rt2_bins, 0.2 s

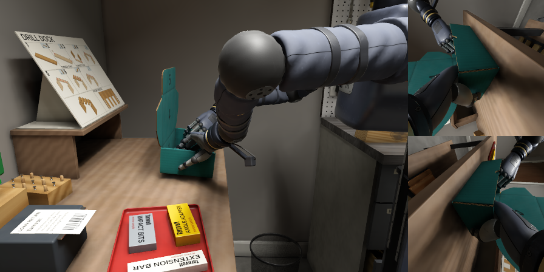R 583 -176 22, 74 7 -67, -9 100 0, 6, tips 13 36 124, 21 56 125, 4 57 125, -12 57 122, -28 59 109. L 552 51 22, 74 12 -67, -16 99 0, 5, tips 12 -37 123, 20 -56 124, 4 -57 124, -13 -57 122, -28 -58 109. Base. Camera 333 835 339, 19 -94 -27, -98 -20 0

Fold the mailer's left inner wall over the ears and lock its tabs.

0 142 143 127 129 127 120 255 127 128 128 128 127 128 128 129 128 128 128 128 128 128 128 149 144 128 127 130 122 255 128 128 128 128 128 128 128 128 128 128 128 128 128 128 128 128 128 128
